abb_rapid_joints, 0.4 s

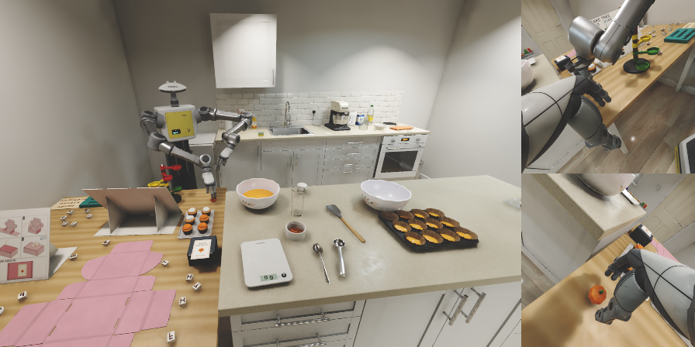R joints 76 21 -97 66 46 -60 97, 797 -35 58, 0 0 -100, 97 -26 0, 71, tips 11 6 134, 26 94 136, 7 94 135, -11 44 71. L joints 64 63 -76 114 88 -36 16, 586 133 153, -24 -21 -95, -64 77 0, 73, tips 11 -6 134, 26 -95 135, 7 -95 135, -11 -43 71. Torso joints 771. Base. Camera 2029 -486 779, -75 51 -41, 57 82 -1
T_ROB_R: MoveAbsJ [76.2,21.0,-97.1,65.8,46.1,-59.7,97.4], vmax, fine, tool0;
T_ROB_R: g_MoveTo 71.4;
T_ROB_R: Set_thumb [11.3,6.3,134.1];
T_ROB_R: Set_index [25.9,94.1,135.6];
T_ROB_R: Set_middle [6.8,93.7,135.2];
T_ROB_R: Set_ring [-10.8,43.5,71.5];
T_ROB_L: MoveAbsJ [64.3,63.4,-76.2,114.4,87.5,-36.4,16.0], vmax, fine, tool0;
T_ROB_L: g_MoveTo 73.3;
T_ROB_L: Set_thumb [11.2,-5.7,134.1];
T_ROB_L: Set_index [25.7,-95.1,135.2];
T_ROB_L: Set_middle [7.1,-95.2,134.9];
T_ROB_L: Set_ring [-10.8,-43.1,70.9];
Set_torso [771.5];
Set_base [0.0,0.0,0.0];

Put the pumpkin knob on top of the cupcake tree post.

T_ROB_R: MoveAbsJ [74.2,18.3,-99.3,60.7,45.2,-56.2,98.0], vmax, fine, tool0;
T_ROB_R: g_MoveTo 40.4;
T_ROB_R: Set_thumb [14.3,22.5,134.1];
T_ROB_R: Set_index [25.9,76.6,135.6];
T_ROB_R: Set_middle [6.8,75.8,135.2];
T_ROB_R: Set_ring [-10.8,43.2,70.8];
T_ROB_L: MoveAbsJ [64.3,63.4,-76.3,114.4,87.5,-36.4,16.0], vmax, fine, tool0;
T_ROB_L: g_MoveTo 73.6;
T_ROB_L: Set_thumb [11.1,-5.4,134.0];
T_ROB_L: Set_index [25.6,-95.2,135.2];
T_ROB_L: Set_middle [7.0,-95.0,134.9];
T_ROB_L: Set_ring [-10.8,-43.1,70.6];
